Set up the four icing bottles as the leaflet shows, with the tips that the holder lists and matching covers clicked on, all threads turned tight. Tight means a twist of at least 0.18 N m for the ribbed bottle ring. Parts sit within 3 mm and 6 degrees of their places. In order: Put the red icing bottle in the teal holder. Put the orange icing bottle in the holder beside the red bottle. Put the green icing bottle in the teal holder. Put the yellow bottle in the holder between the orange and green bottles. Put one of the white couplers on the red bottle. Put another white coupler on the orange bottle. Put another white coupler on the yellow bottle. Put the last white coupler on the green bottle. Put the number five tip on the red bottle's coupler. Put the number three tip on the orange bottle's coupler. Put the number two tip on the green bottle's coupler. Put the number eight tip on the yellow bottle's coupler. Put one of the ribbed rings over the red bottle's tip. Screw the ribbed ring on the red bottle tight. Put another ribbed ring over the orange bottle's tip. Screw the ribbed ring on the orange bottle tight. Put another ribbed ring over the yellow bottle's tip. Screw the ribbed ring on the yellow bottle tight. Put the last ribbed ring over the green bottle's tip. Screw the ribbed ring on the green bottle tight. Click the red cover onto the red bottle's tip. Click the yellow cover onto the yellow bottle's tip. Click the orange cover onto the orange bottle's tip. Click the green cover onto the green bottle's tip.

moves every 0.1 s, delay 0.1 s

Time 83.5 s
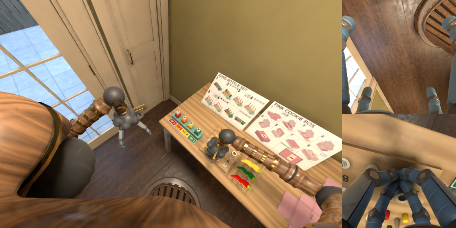C556 R576728317500600500475500597008t500487680i514500681m500515680r486500680e649638245 L445670334500600499596500472195t500610679i610500679m500390679r390500679e364638281

R500497500500499500500t500508496i489501494m500490495r508500495
R499491501
R497482504
R493476509r509500495
R486474518500501500500i490500495
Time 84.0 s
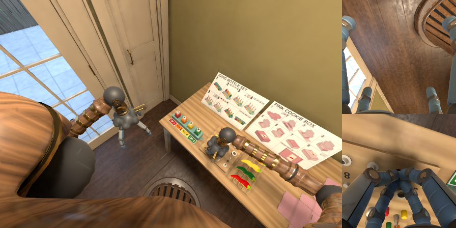C556 R575724318500600500475500597006t500488679i513500679m500514680r486500679e649637246 L445670334500600499596500472195t500610679i610500679m500390679r390500679e364638281

R480473526500503500500
R476474531500504499500e483502539
R475475533500505499500e481501542
R474475534501506500500e479501540
R474476533501506500500
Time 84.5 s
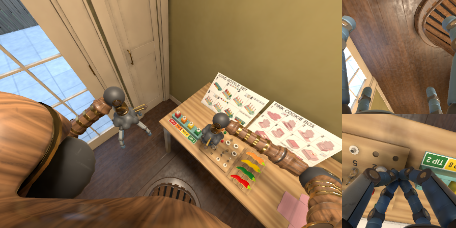C556 R564710333500600500480501598006t500488679i513500679m500514680r486500679e642638263 L445670334500600499596500472195t500610679i610500679m500390679r390500679e364638280

R474479534501505500500
R473484536501505500500
R472491538501506500500e472495539
R472496538501506500500e471493538
R472498539501505500500e470493535
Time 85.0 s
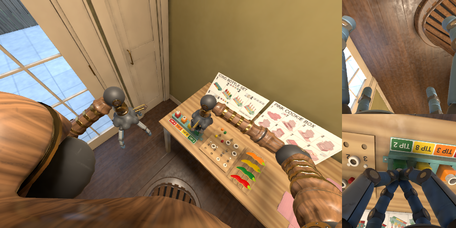C556 R549700353501600499492501600006t500488679i513500679m500514680r486500679e627637286 L445670333500600499596500472195t500610679i610500679m500390679r390500679e364638280

R472499538501505501500e468492533
R473499537502505501500e469490531
R475500535502504500500
R480504528
R485508521
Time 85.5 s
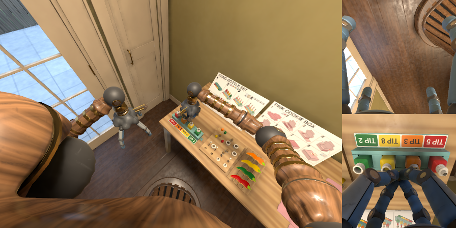C556 R533699374501600499501501600006t500488679i513500679m500514680r486500679e609631304 L445670333500600499596500472195t500610679i610500679m500390679r390500679e365638280

R493509512
R499508504
R502505500
hold
hold
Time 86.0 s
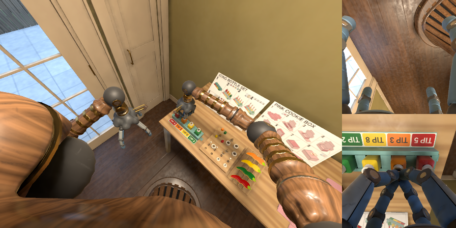C556 R528704381501600500501500600006t500488679i513500679m500514680r486500679e603631308 L445670333500600499596500472195t500610679i610500679m500390679r390500679e365638280

hold
hold
R501500498
R501502497
R501503498
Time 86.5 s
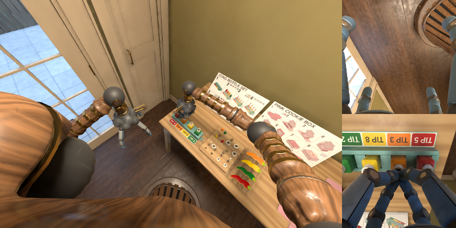C556 R529704381500600500501500600006t500488679i513500679m500514680r486500679e603631307 L445670333500600499596500472195t500610679i610500679m500390679r390500679e365638280

R501504498
R501505498t500506497i491500495m500489494
R501505499
R500505499
R500505499
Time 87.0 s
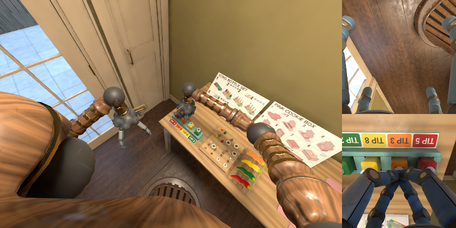C556 R529707380500600500501500600006t500488679i513500679m500514680r486500679e603632307 L445670333500600499596500472195t500610679i610500679m500390679r390500679e365638280

hold
R501499498
hold
hold
hold
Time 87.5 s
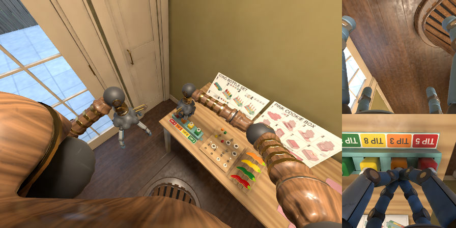C556 R529708380500600500501500600006t500488679i513499679m500514679r486500679e602633306 L445670333500600499596500472195t500610679i610500679m500390679r390500679e365638280

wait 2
Rt500503498i495501497m500494497r506500497
Rt500501500i499500500m500499500r501500500
R501499499500501500500t500499500i501500500m500501500r499500500
Rt500498500i502500500m500502500r498500500
Rt500498499i502500499m500502499r498500499
Rt500497500i503500500m500503500r497500500
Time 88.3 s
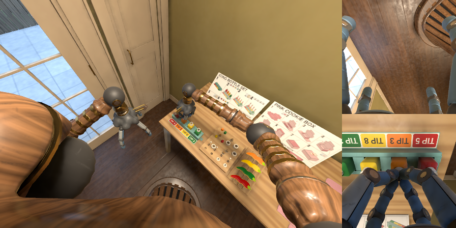C556 R529707380501600500502500600009t500486680i514499680m500515680r485500679e602633307 L445670333500600499596500472195t500610679i610500679m500390679r390500679e365638280

R501496498t500493500i507500500m500507500r493500500
R502491496t500491500i509500500m500508500r492500500
R507486491500499500500r494500500
R513484484m500503500
R520489474t500499500
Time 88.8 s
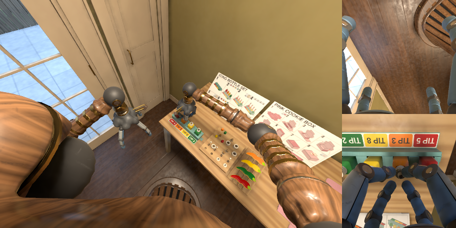C556 R530704379501600500501500600026t500477679i522499679m500523679r477500679e605633305 L445670333500600499596500472195t500610679i610500679m500390679r390500679e365638280

R525495466e528509475
R529498462e531510470
R531500460e530511467
R531500460e528511464
R530500460e527509463
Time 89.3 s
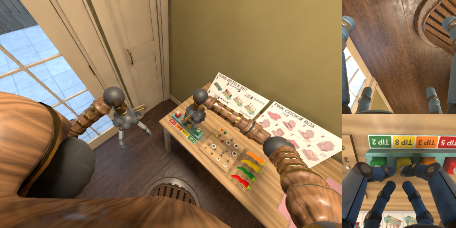C556 R544701361500600501501499600028t500476679i524499679m500524679r476500679e620638290 L445670333500600499596500472195t500610679i610500679m500390679r390500679e365638280

R530502459499501500500e526507462
R531504460e525505461
R531508461e523504460
R530513461e521503458
R529516461e520501458
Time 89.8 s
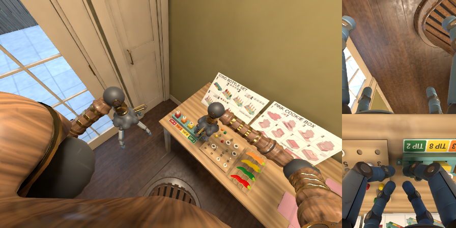C556 R560703340500600501502499600028t500476679i524499679m500524679r476500679e636642267 L445670333500600499596500472195t500610679i610500679m500390679r390500679e364638280

R529517462
R529518463
R528518463
R527518464
R525517466
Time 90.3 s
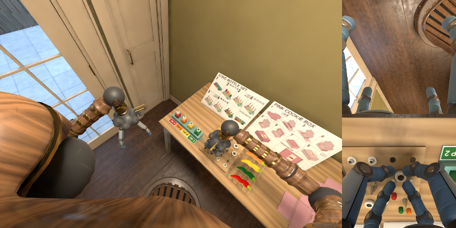C556 R576713319500600501502499600028t500476679i524499679m500524679r476500679e646641242 L445670334500600499596500472195t500610679i610500679m500390679r390500679e364638280

R521517473
R514517481
R507514490499500500500
R503510496
hold
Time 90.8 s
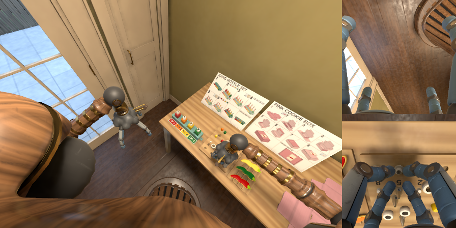C556 R586722307500600500502500600028t500476679i524499679m500524679r476500679e651638227 L445670334500600499596500472195t500610679i610500679m500390679r390500679e364638281

R500501499
hold
hold
R500503500
R499508500
R499510500
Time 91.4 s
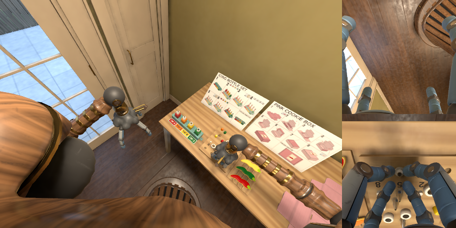C556 R586724307500600500502500600028t500476679i524499679m500524679r476500679e651639227 L445670334500600499596500472195t500610679i610500679m500390679r390500679e364638281

R499509499
R500505499
R500501499
hold
hold
Rt500506500i495501500m500494500r505500500
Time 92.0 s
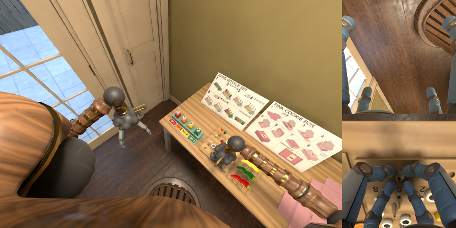C556 R586728307500600500502500600028t500476679i524499679m500524679r476500679e650640227 L445670334500600499596500472195t500610679i610500679m500390679r390500679e364638281

hold
Rt500506500i494500500m500494500r505500500
Rt500506500i494500500m500494500r506500500
R499500499500501500500t500506500i494500500m500494500r505500500
Rt500506500i494500500m500493500r506500500
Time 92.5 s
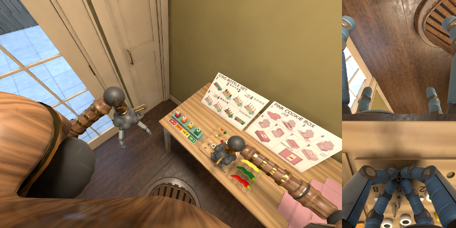C556 R586728307500600500502500600013t500484679i517500680m500517680r482500679e650640227 L445670334500600499596500472195t500610679i610500679m500390679r390500679e364638281

R500499499t500506499i493500499m500493499r506500499
Rt500501499i493500499m500492498r506500499
R500502499t500504498i496500498m500495497r503500498
Rt500507496i492500495m500491494r507500495
R500497499t500509495i491501494m501490494r509500494
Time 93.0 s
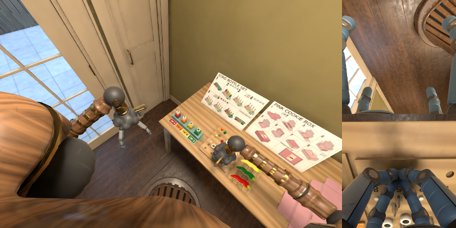C556 R586728307500600500503500600007t500486680i513500680m500513680r486500680e649640227 L445670334500600499596500472195t500610679i610500679m500390679r390500679e364638281

R499490500500499500500t500508496
R496482505
R491476512i491499494m500489494
R483475523
R476476531
